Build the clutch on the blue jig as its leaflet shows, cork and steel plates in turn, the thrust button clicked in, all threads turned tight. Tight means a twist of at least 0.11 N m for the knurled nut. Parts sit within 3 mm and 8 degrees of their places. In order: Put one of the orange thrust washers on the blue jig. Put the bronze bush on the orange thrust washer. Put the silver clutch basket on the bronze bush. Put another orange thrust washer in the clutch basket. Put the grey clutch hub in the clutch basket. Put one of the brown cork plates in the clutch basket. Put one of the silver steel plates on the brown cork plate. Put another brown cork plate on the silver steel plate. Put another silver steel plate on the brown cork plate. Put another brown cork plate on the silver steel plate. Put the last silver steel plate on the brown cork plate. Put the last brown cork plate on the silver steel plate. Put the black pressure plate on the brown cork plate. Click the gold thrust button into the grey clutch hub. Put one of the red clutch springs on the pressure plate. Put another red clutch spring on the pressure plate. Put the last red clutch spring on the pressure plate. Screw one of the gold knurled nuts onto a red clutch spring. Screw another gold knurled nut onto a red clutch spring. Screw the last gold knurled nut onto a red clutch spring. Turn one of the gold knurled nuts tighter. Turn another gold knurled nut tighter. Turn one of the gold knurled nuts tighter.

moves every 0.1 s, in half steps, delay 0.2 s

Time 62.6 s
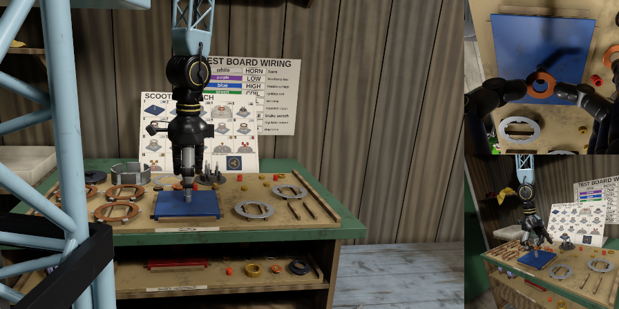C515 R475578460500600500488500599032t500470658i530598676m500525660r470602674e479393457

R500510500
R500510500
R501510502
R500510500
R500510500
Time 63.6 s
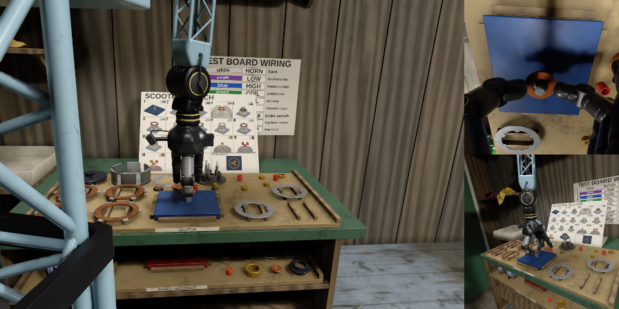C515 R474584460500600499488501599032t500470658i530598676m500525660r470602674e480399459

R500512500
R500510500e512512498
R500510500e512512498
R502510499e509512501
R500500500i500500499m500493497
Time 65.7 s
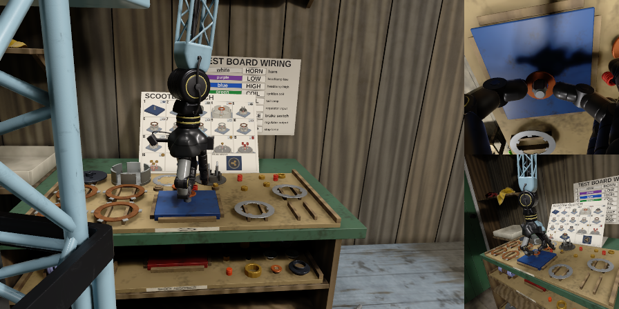C515 R475585460500600499515501599030t500470658i530595676m500524660r470602674e484400458

R503500497500588500500e551506477
R503500497500588500500
R502500499501588502500
R502498499501584502500e576516462
R501500497501572502500
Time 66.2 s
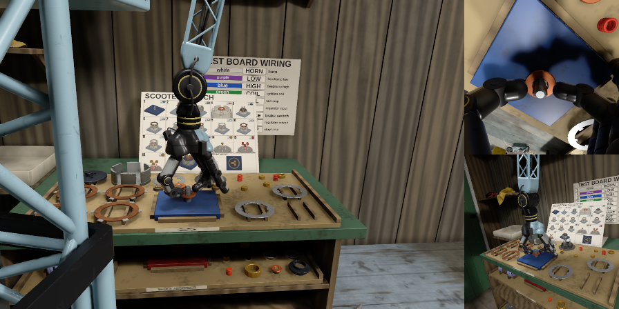C515 R475586459499600500579501561030t500470658i530595676m500524660r470602674e495402453

R499500498500556500500
R501500497500536500500
R502500499500520500500
hold
hold
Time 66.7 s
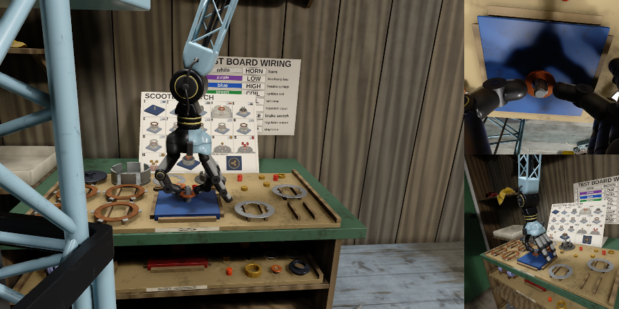C515 R475585459499600500599501514030t500470659i530595676m500524660r470602674e509406446

hold
R500502500501500502500
R500506500
R500508500
R500510500
R500510500
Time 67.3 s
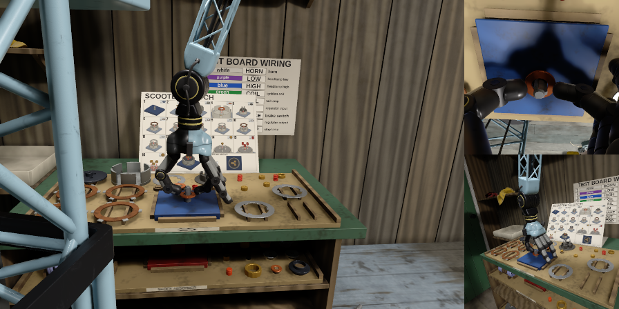C515 R475586459498600501599502512030t500470659i530595676m500524660r470602674e511407445

R500512500
R500510500e518518492
R500510500e518516492
R500506500503500501500e511510494
Re502506499
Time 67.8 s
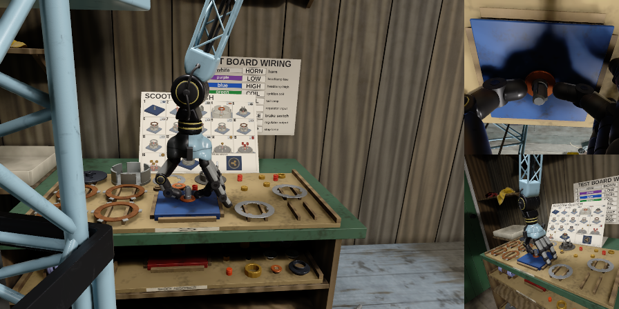C515 R475589459498600501599502512030t500470659i530595676m500524660r470602674e512410445

R500502500500500500500
hold
hold
Rm500494498
hold
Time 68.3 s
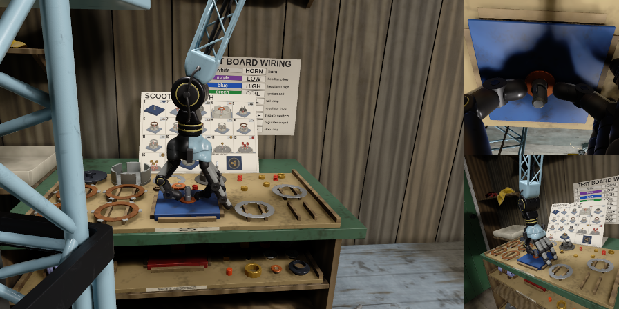C515 R475590459498600501599501512030t500470659i530596676m500524660r470602674e513411444

Re482494510
Re466488519
Re457484524
Re458486524
Re457488524
Rt500504498m500495498e464490520
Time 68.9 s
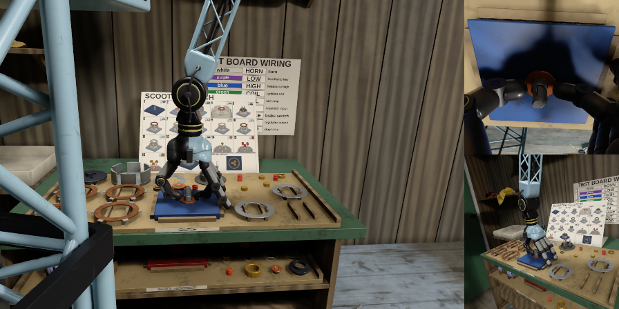C515 R475590459498600501599501511030t500470659i530596675m500524660r470602674e508409447

Rt500502499i500499500m500498499r500502499e475492513
R499498498t500499500i500500501m500501500r500501500e480494509
Ri500500501e485494507
R500494500t500498500i500499500
R501484502t500498500i500499500m500502500
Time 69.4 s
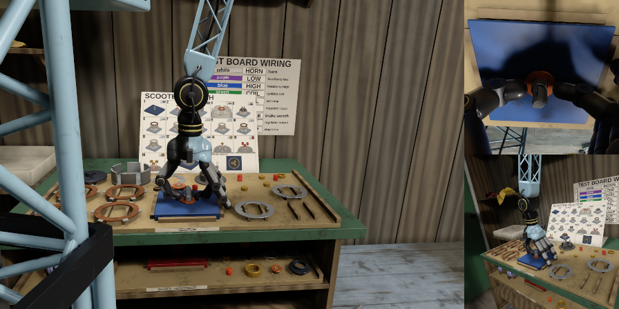C515 R475590459498600501599502512030t500470659i530596675m500524660r470602674e501407451

R501468502t500497500i500505497m500504500r500504498
R503450503t500494500i500515492m500508500r500511493
R509436508500498500500t500495500i500517490r500515490
R526428523500486500500t500497500i500516490r500510492
R540428539500470500500i500514490r500512490
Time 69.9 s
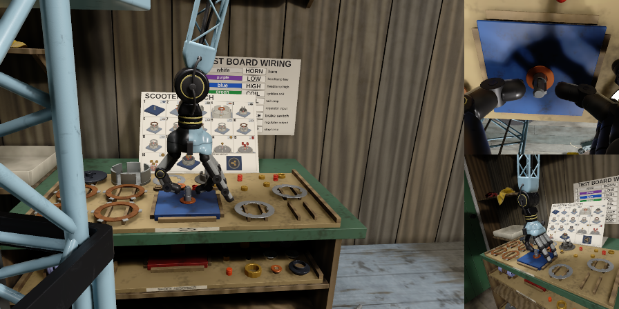C515 R475584460498600501599502512038t500467658i530601673m500528660r470606672e497400451

R556440555498460501500i500511492r500510492
R568456566497456499500t500501500i500508494
R576470572497454499500i500505496r500504497
R579478573499454498500
R579482573499454498500
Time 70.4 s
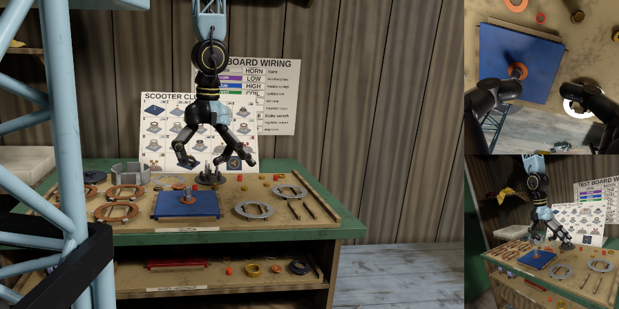C515 R487568470498600501593502536045t500464658i530623659m500533660r470624658e475384454

R578482571499454498500
R576484572501454497500r500501499
R577484574501454497500
R579482573501454497500
R577482574502454499500r500502498
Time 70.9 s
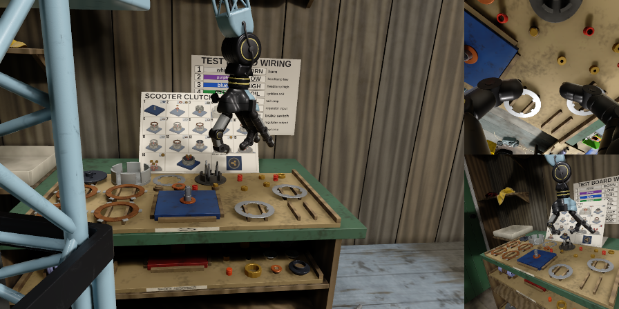C515 R507563488498600499571502571044t500465658i530624657m500533660r470624658e472388457

R578482571502454499500
R579482573502454499500
R578486571501456497500e537542503
R577492574501456497500e539552504
R574510571502454499500e545566502
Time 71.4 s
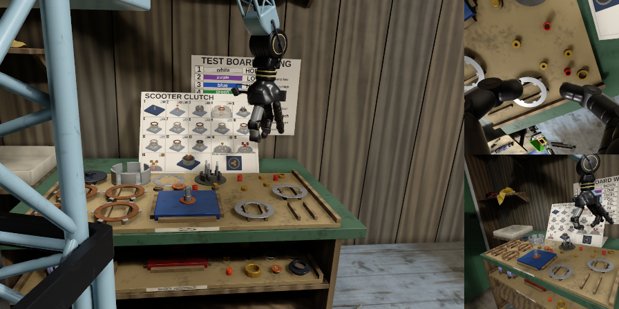C515 R527558507499600499536501593044t500465658i530625657m500533660r470623659e481395457

R570534566502454499500
R552564548502460499500
R533584531502468499500
R513586515504482499500
R506576504
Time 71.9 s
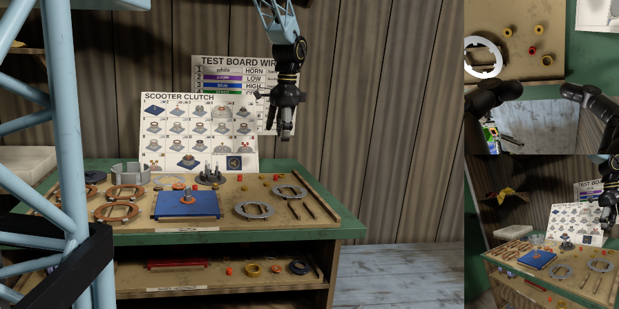C515 R545563523499600498497502600044t500465658i530625657m500533660r470623659e492415458

R500554500
R497536499502500499500
R498520501
R497512499
R500506500
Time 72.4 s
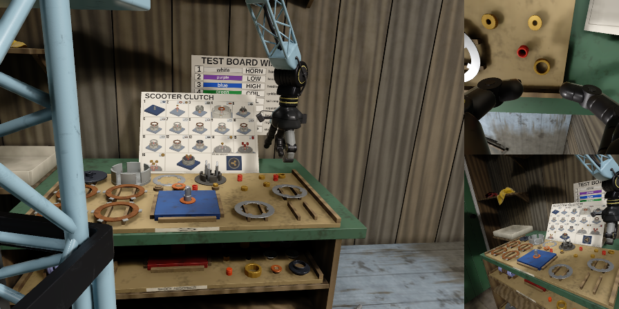C515 R547580525500600499488501599044t500465658i530625657m500533660r470623659e496431459

hold
hold
hold
R498514501t500503500m500497500r500502498
R498530501t500504499i500499501m500496499r500501499
R497546499t500503500i500500499m500498500r500502498
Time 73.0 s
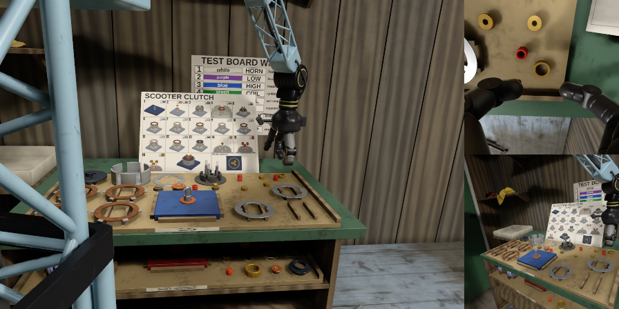C515 R547582525500600500488500599044t500465658i530625657m500533660r470623659e496432459

R498548501t500502499m500498499
R498542501t500501500m500499500r500504496
R498532501i500505496
R500516500i500505496
hold
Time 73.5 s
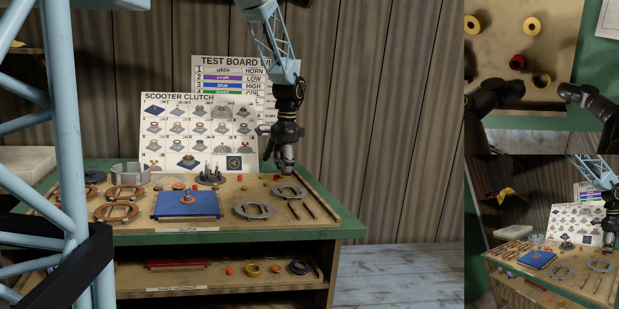C515 R546592525499600499488501599038t500468658i530620661m500529660r470622660e496442458

hold
Rm500501500
Rt500502500m500498500r500503498
Rt500505500m500495500
hold
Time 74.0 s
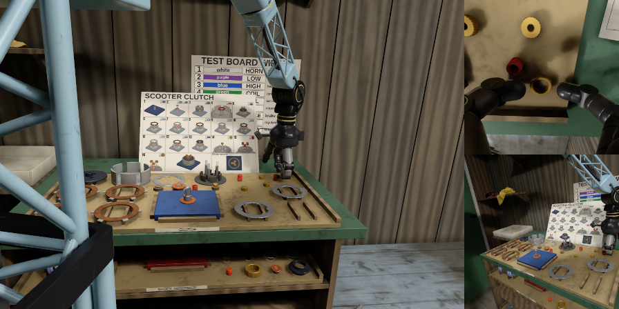C515 R546594525500600500488500599037t500468658i530625657m500529660r470622659e496444458

Rt500504500m500495500
Rt500503500m500495500
Rt500503500m500495500
Rt500503500m500495500
Rt500504499m500495500
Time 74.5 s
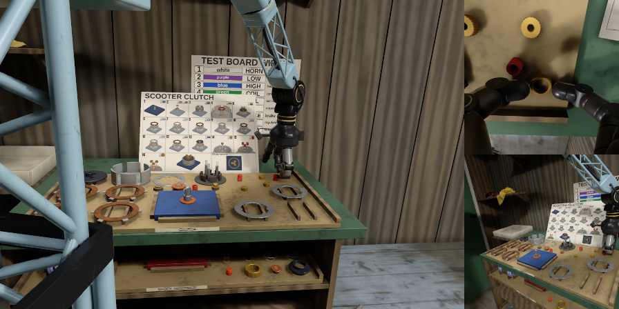C515 R546594525500600500488500599025t500473658i530625657m500522660r470624657e496444458

Rt500504499m500501500
Rt500500499i500499500m500498499
Rt500502498i500497503m500495497r500496504
Rt500502498i500493506m500493497r500493506
R500498500i500493506r500493506
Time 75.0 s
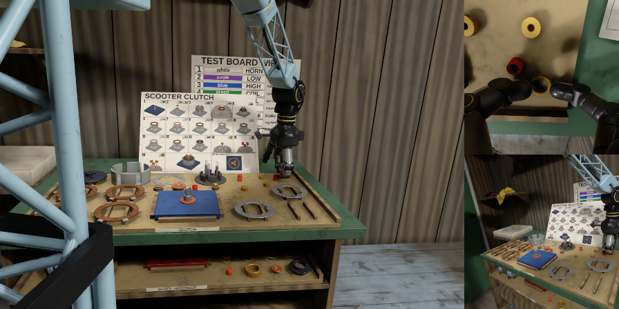C515 R546594525500600500488500599021t500476658i530624658m500520660r470624657e496444458

R500488500t500504499i500491507r500492506
R499474498t500504498i500492506r500492506
R491456492500502500500i500495503r500492506
R481446481500506500500i500498501r500492505
R461446464500520500500r500492505
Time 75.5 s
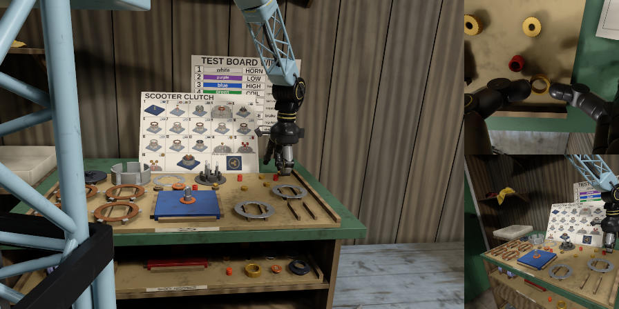C515 R546591525500600500488500599021t500475658i530609669m500519660r470614666e496442458

R443456447500534500500i500503498r500492505e457402510
R430470434498544501500r500492505
R424480430498546501500
R423490426498548501500
R423492426498546501500
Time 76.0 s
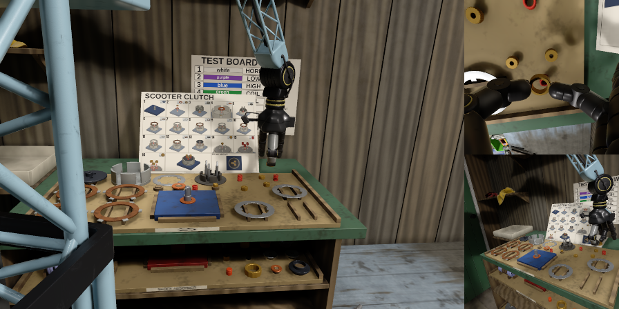C515 R534580513500600501514499599021t500475658i530604673m500519660r470602674e489419460

R423494426498546501500
R422492429498546501500
R423494426498548501500
R424492428498546501500
R423494426499546503500
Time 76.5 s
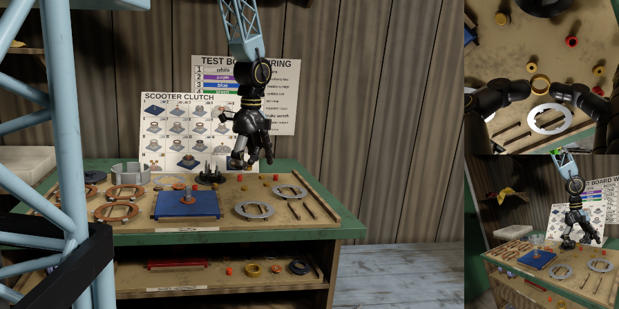C515 R514578495501600501553499585021t500475658i530605672m500519660r470600675e479404461

R422494429499546503500
R423494426498546501500
R421494427498546501500
R424494428498546501500
R429494431499544503500
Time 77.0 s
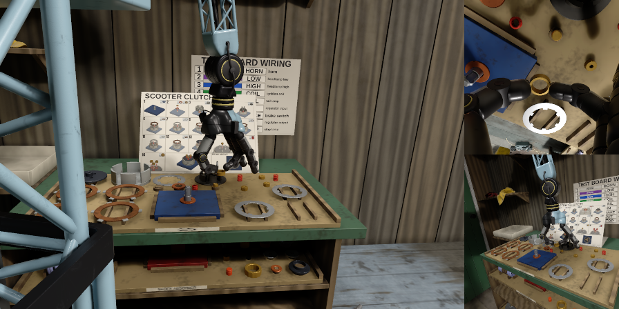C515 R494576477501600500583499556021t500475658i530605672m500519660r470600675e474394459

R438496440499538503500
R448500450500532500500
R464504466500522500500
R476506478499512503500
R488506489
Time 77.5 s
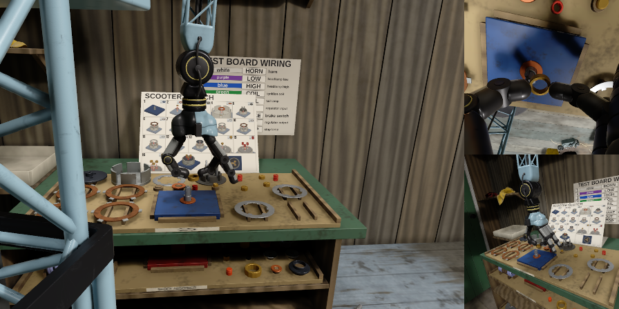C515 R477575462501600500597499524021t500475658i530605672m500519660r470599675e482390455

R492506494499502503500
hold
hold
hold
R500502500
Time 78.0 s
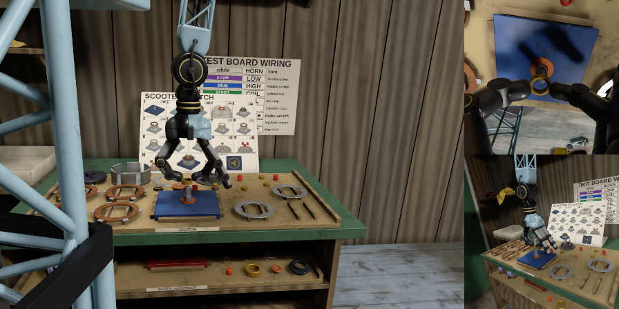C515 R475576459500600499598501520021t500475658i530605672m500519660r470599675e485392454

R502506499
R502510499
R502510499
R500510500e516512497
R500510500e515512499
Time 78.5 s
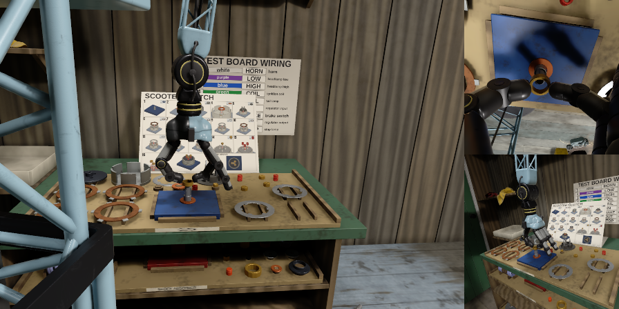C515 R475578459499600499598501520021t500475658i530605672m500519660r470599675e486393454

R501512497e511514501
R500512500e509512501
R500512500
R501510502
R500510500
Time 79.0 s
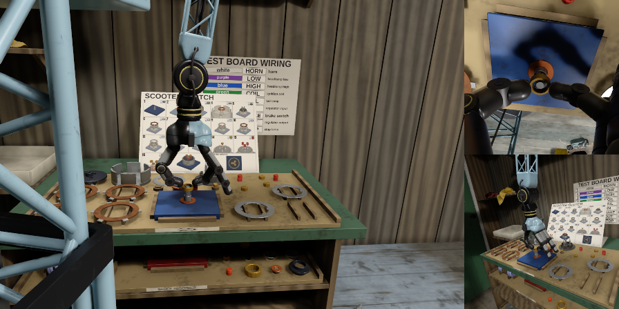C515 R475581459499600499598501520021t500475658i530605672m500519660r470599675e488396454

R500510500
R500510500
R500512500
R500512500
R500510500
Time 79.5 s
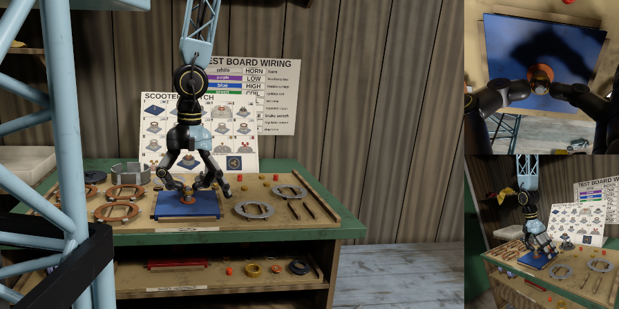C515 R475583459499600499598501520021t500475658i530605672m500519660r470599675e490399454

R499510498
R499512498
R500512500
R501510502
R500506500
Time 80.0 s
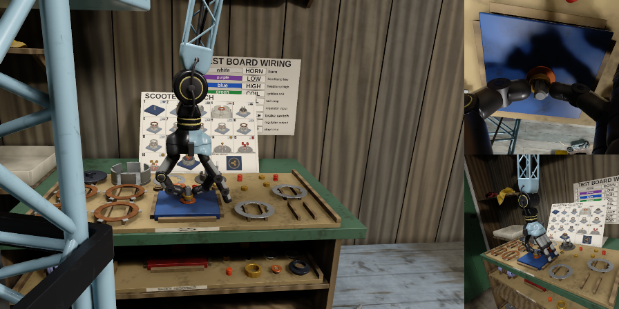C515 R475587459499600499598501521021t500475658i530605672m500519660r470599675e491402455

R500504500
hold
R500500500
hold
Rt500502499i500502499m500497499
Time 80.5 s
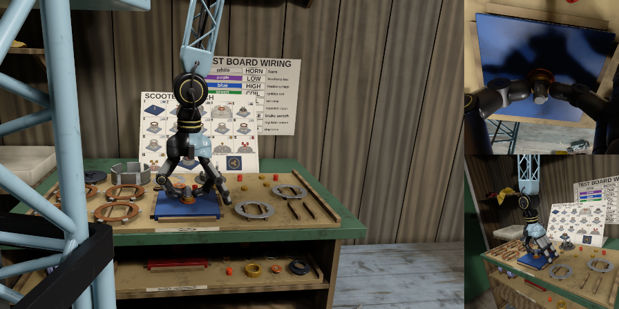C515 R475588459499600499598501520021t500475658i530605672m500519660r470599675e492404455

R500498500t500501500i500501500m500499500
Rt500499500m500501500
R500496500
R500492500t500498500m500502500
R498486501t500496500i500508495m500505500r500509494
